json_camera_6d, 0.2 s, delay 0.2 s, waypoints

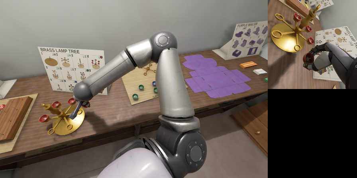R -263 80 483, 1 58 81, -86 -41 30, 33, tips 13 15 105, 20 61 106, 5 61 105, -9 36 47. Base. Head -31 54. Camera 557, 0 -59 -81
{"arm": {"position": [-0.263, 0.080, 0.483], "rotation": [-0.506, 0.702, -0.502, -0.862, -0.408, 0.300], "gripper": 0.033, "thumb": [0.013, 0.015, 0.105], "index": [0.020, 0.061, 0.106], "middle": [0.005, 0.061, 0.105], "ring": [-0.009, 0.036, 0.047]}, "base": [0.000, 0.000, 0.000], "head": [-0.538, 0.941]}

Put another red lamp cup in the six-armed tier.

{"arm": {"position": [-0.313, 0.107, 0.480], "rotation": [-0.509, 0.698, -0.504, -0.861, -0.414, 0.297], "gripper": 0.019, "thumb": [0.014, 0.028, 0.103], "index": [0.019, 0.054, 0.105], "middle": [0.005, 0.055, 0.104], "ring": [-0.008, 0.035, 0.047]}, "base": [0.000, -0.001, 0.000], "head": [-0.537, 0.941]}
